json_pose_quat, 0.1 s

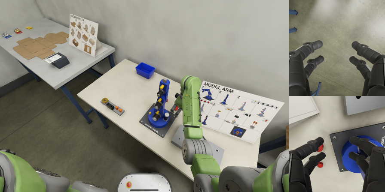R 520 -225 109, -1 3 -100, -69 72 2, 51, tips 18 -34 147, 18 34 146, -18 34 146, -18 -34 146. L 186 603 203, 0 -1 -100, -100 0 0, 58, tips 18 37 146, 18 -37 147, -18 -37 147, -18 37 147. Base. Head 0 52. Camera 106 0 800, 61 0 -79, -1 -100 0
{"right": {"position": [0.520, -0.225, 0.109], "rotation": [0.001, -0.373, 0.928, 0.013], "gripper": 0.051, "thumb": [0.018, -0.034, 0.147], "index": [0.018, 0.034, 0.146], "middle": [-0.018, 0.034, 0.146], "ring": [-0.018, -0.034, 0.146]}, "left": {"position": [0.186, 0.603, 0.203], "rotation": [0.003, 0.708, -0.707, 0.001], "gripper": 0.058, "thumb": [0.018, 0.037, 0.146], "index": [0.018, -0.037, 0.147], "middle": [-0.018, -0.037, 0.147], "ring": [-0.018, 0.037, 0.147]}, "base": [0.000, 0.000, 0.000], "head": [-0.006, 0.909]}

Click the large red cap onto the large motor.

{"right": {"position": [0.575, -0.229, 0.088], "rotation": [-0.002, -0.265, 0.964, 0.005], "gripper": 0.052, "middle": [-0.018, 0.033, 0.146]}, "left": {"position": [0.186, 0.603, 0.202]}}
